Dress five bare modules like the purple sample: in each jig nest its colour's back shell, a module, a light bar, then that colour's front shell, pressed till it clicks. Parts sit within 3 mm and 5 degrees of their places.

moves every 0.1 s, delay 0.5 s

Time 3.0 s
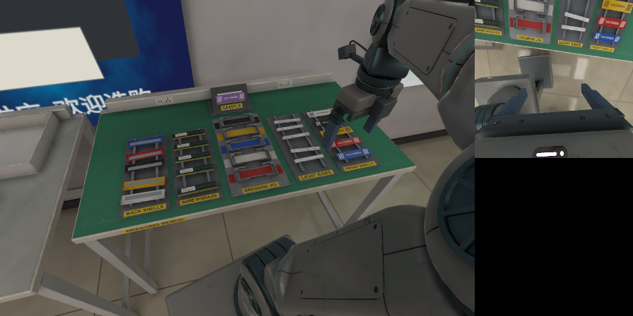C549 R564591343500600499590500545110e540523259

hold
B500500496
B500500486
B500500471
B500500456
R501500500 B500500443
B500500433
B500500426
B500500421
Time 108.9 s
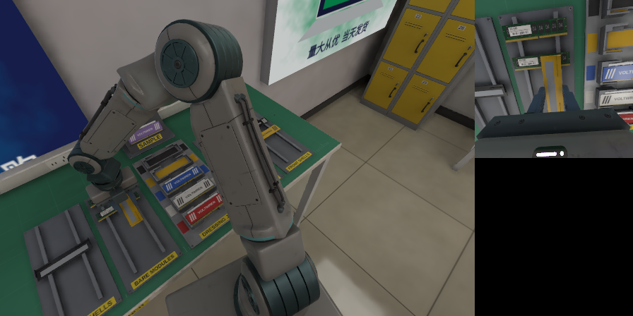C549 R424655340499600502572499570034e492540331

R523504547501452499500
R521509542500455499500
R515513531500466499500
R509515518501478500500
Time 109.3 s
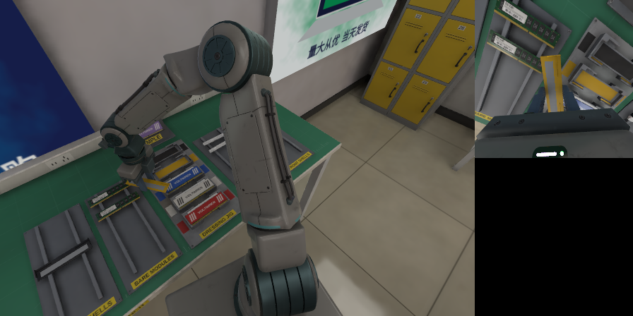C549 R435655362500600500507500600034e508548346

R503511507501489500500
hold
hold
hold
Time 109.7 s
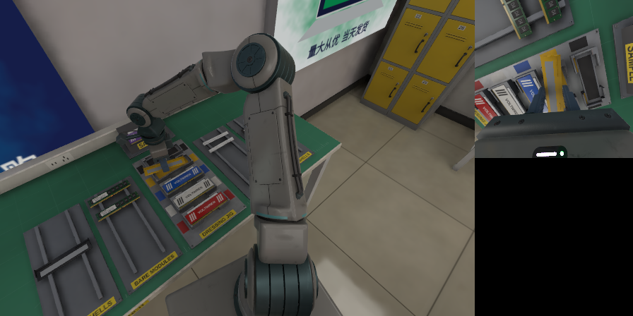C549 R443657378501600500452500588034e516556354

R499503499
R499508499
R499512499
R499512500
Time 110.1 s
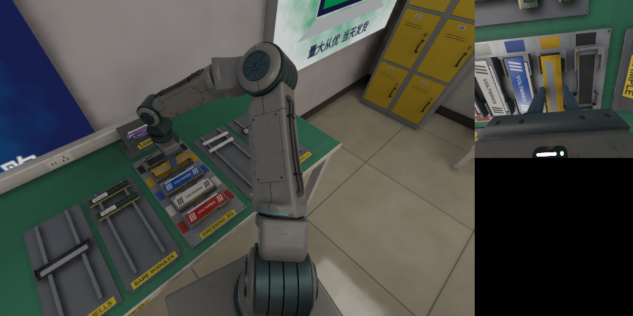C549 R445661383502600501435501576034e518560357

R500510500
R500506500500500501500
hold
R500500500
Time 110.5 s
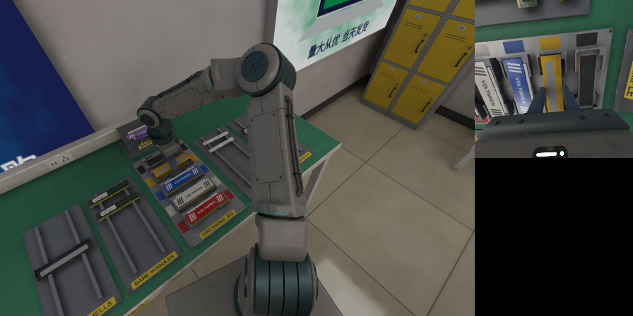C549 R445663383502600501435500576034e517560357

hold
hold
R500501500500500500510
R500501500500500500507
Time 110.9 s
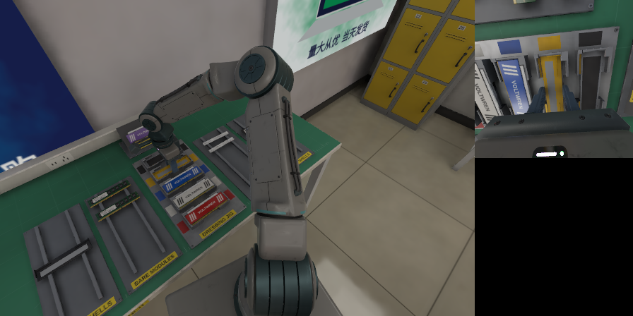C549 R445666383501600501435500576034e516562358

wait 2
R501493500
R501483500
R499476498500504500500e504490494
R496479495499513500500
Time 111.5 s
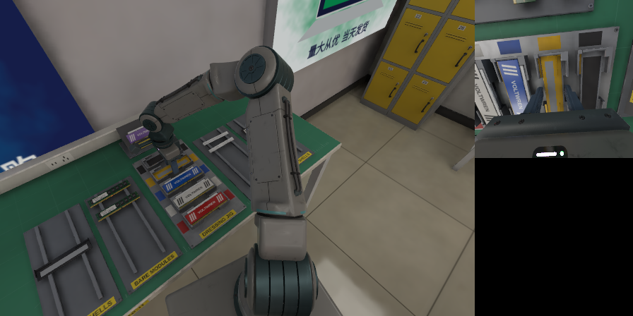C549 R445667383501600501435500576041e516562358

R491484490499525499500
R486489485499536499500
R482492480500543499500
R480495479500546500500e476486484
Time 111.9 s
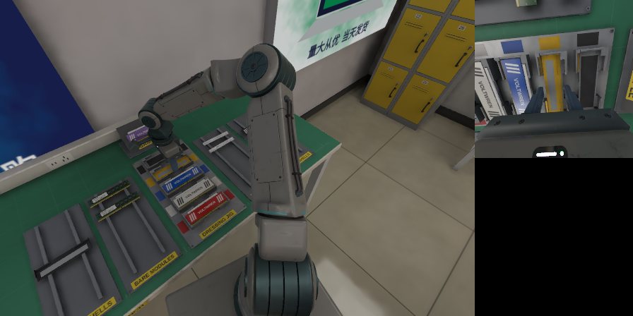C549 R445661383501600501436500577041e518560357

R480497478500547500500e476488485
R479499477499547500500
R479499477499546499500
R479500477500546499500
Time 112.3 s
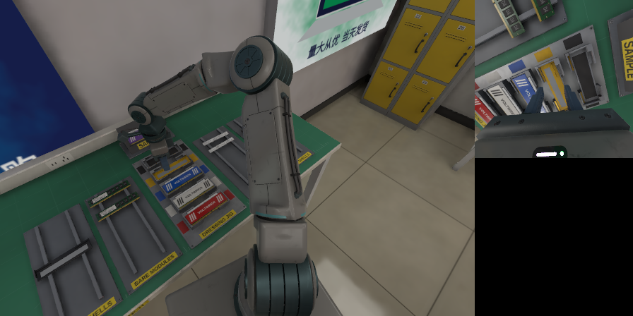C549 R441657378501600500468501595041e514556354

R479500477500546500500
R479500477500547500500e477493482
R480500477500547500500e477494483
R479501478500546500500e476495482
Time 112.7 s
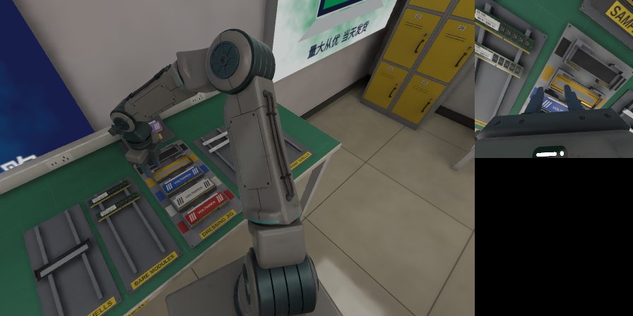C549 R433655370501600500532500595041e504550347

R479501477500546500500e476494480
R479501477500546500500e476496480
R481502478500547499500e477497480
R482504481501547499500e478499481
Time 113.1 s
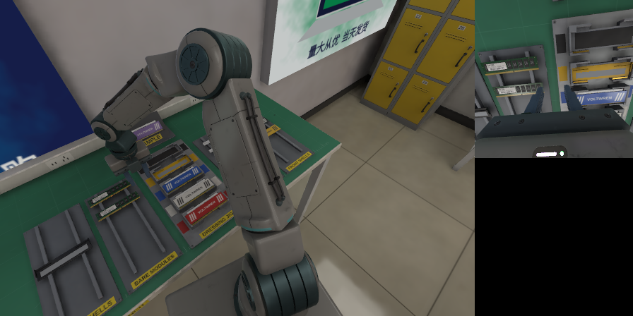C549 R424655361501600500582499557041e494546340

R484506483501546500500
R487507486501546500500
R492508490500540500500
R495509494500528500500
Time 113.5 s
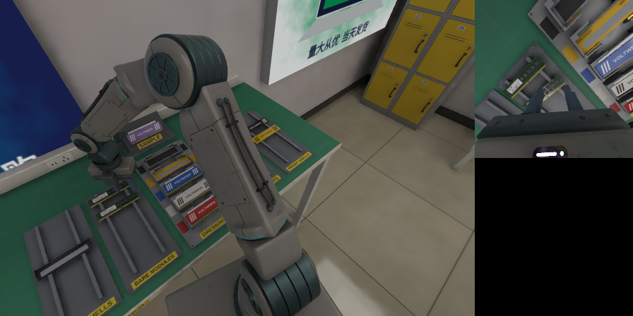C549 R416656352501600500600499497041e484544332

R498507498500515500500
R499503499
hold
R500500500
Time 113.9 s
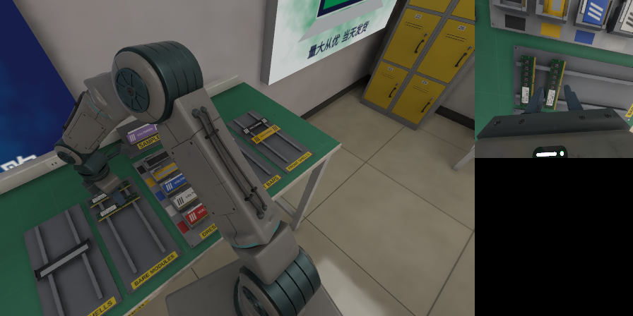C549 R410658345501600501578499438041e476544325

hold
R500501500
R500506500
R501512500
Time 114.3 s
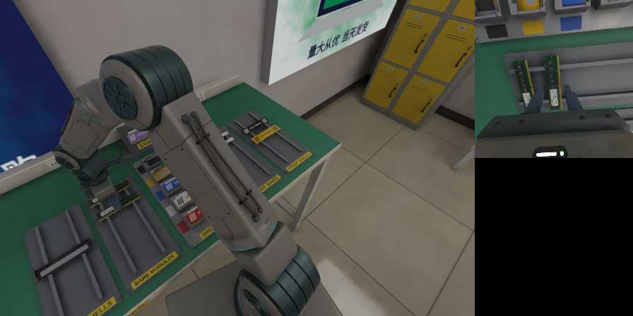C549 R409660344501600501565500424041e472545322

R501515500
R500512500
R500507500
hold
hold
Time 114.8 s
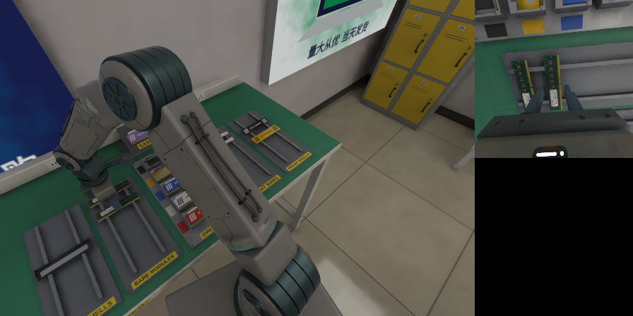C549 R409662344501600501565500424041e472545322

R500500500501501500480
hold
R500500500500500500500
hold
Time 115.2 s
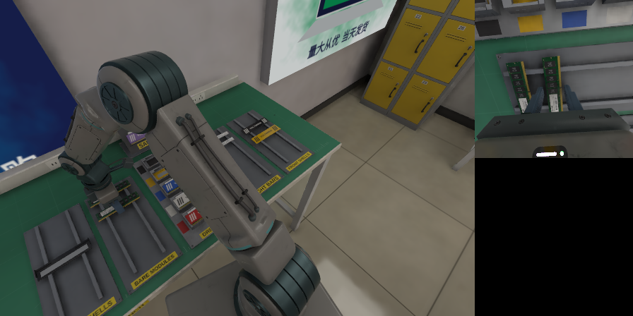C549 R409666344502600501565500424041e470547323

R500498500
R500492499
R501484501
R509478509
R518477518
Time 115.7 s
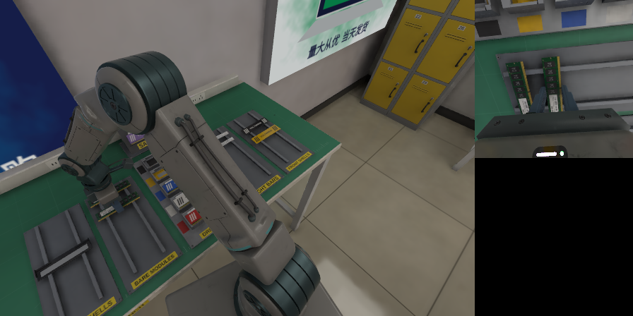C549 R409666344502600501564500424030e470547323

R529483529501500499500e524489507
R536490536
R539496541501500499500
R540499541
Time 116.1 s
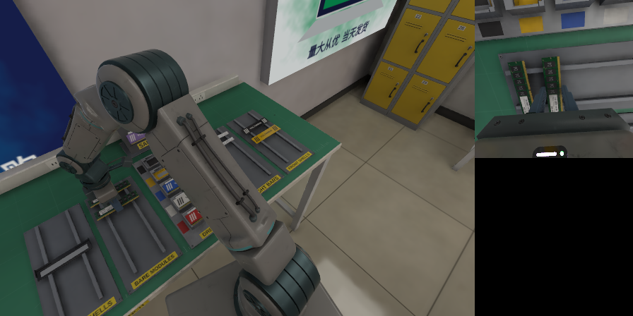C549 R409663344502600501565500424030e471546322

R540500541501500499500
R540501540501500498500
R537504538
R534508534501500499500e516505517
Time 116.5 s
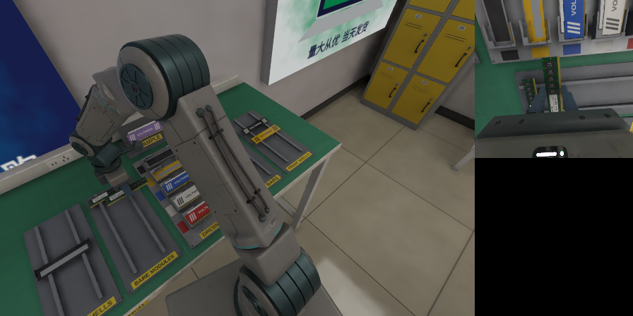C549 R419656354502600502565500424030e480542324

R525513526501500499500
R515515515
R505511506
R502504502
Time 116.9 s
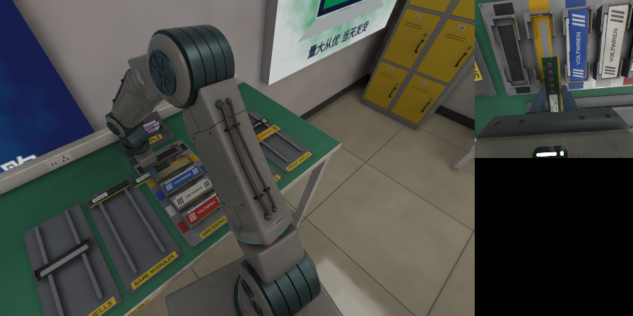C549 R435656371503600503565500424030e488541329

hold
hold
hold
R500503500
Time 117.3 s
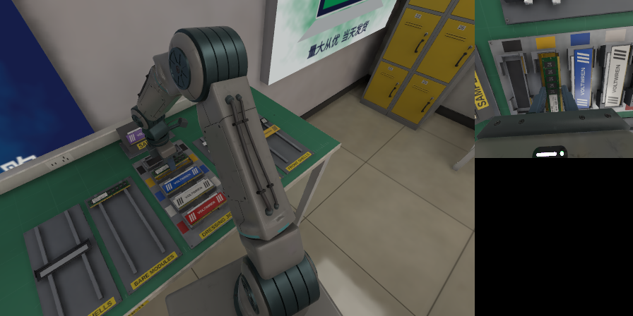C549 R445661381505600503565499424030e492543335

R501506501501500499500
R500507501
R499504499500500501500
R499502499498500503500
R500502500497500504500
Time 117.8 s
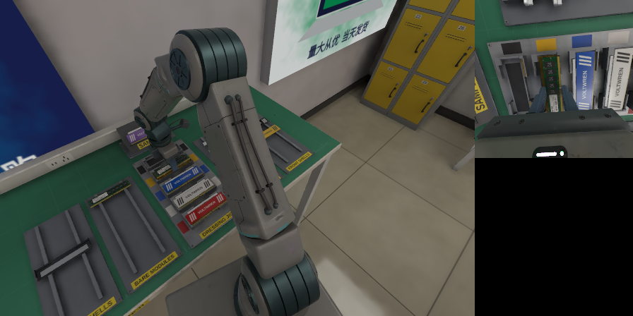C549 R446662382505600504565499424030e492544336

R500503501
R500504501499500501500
R500503500
hold
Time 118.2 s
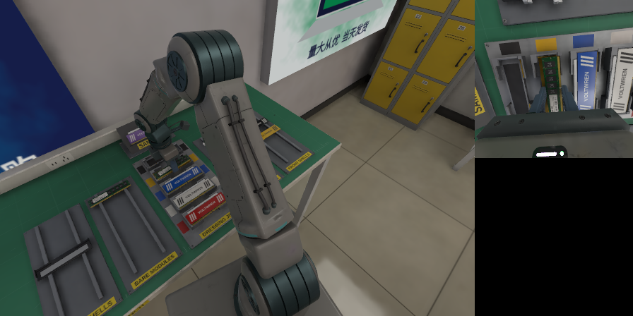C549 R446664382506600504565500424030e491545336

hold
R501500500500500500510
R501500500500500500507
hold
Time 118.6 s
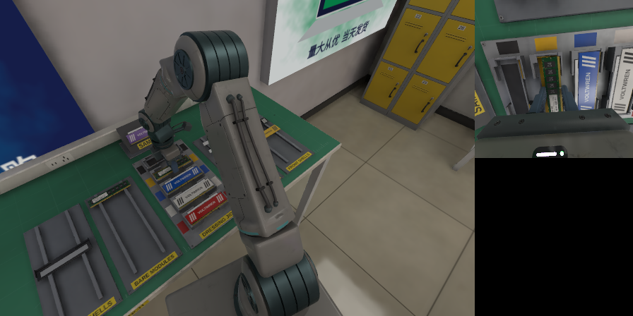C549 R446665382502600501565500424030e492546338

hold
R499499500
R500491500
R501483501
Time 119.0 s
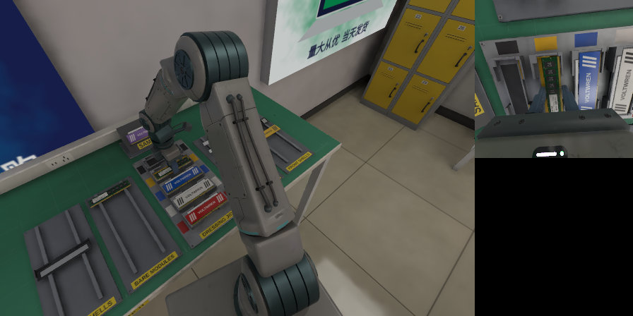C549 R446665382502600501565500424039e492546338

R510477506
R520478514500500500485
R533484522
R541491528
R546497531
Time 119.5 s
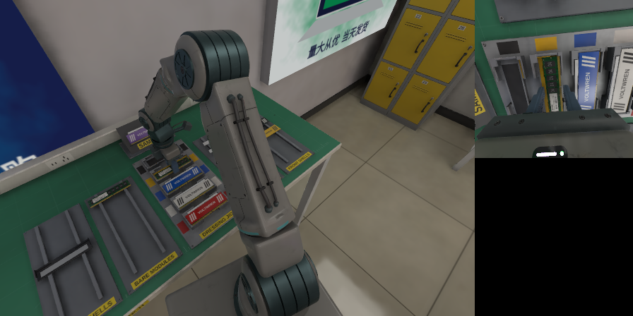C549 R446663382502600501565500424037e493545338

R546499532e527504512
R546500531
R545501531
R543504529
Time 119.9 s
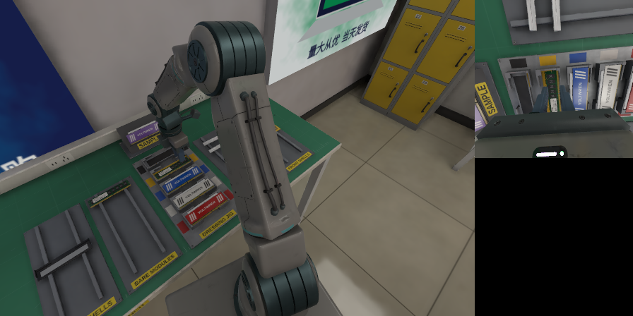C549 R458656389502600501565500424022e501541337

R539507526500501500500
R529511519
R518513512
R507510506
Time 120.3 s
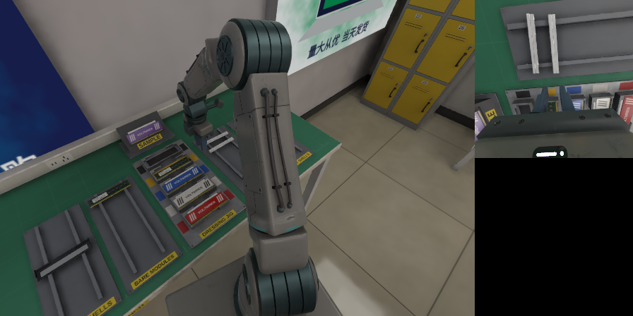C549 R474655400502600501565499424022e509542340

R503504502500500500500
hold
R500500499
hold
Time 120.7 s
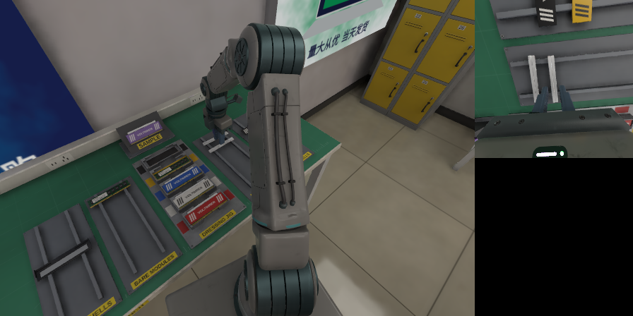C549 R487658409502600500564499423022e515546345

R499502500
R500507500
R500511500
R500512500
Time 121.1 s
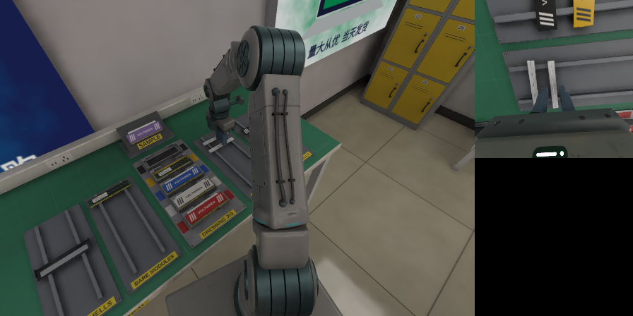C549 R489660410502600500564499423022e516547347

R500508500
R500504500
hold
hold
R499500500500500500485
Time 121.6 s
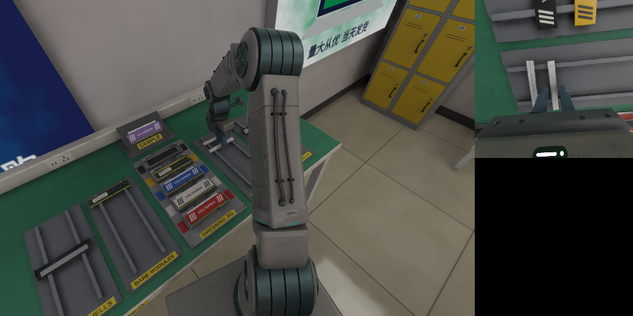C549 R489663410502600500564499423022e516549348

hold
R500500500
hold
R500496500
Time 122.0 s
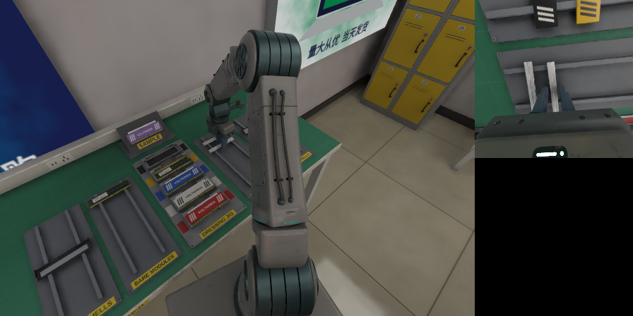C549 R489665410502600500564499423022e516550349

R500488500
R494481497
R484478491501500499500
R470482484e487488487
R459488478501499498500e481491488
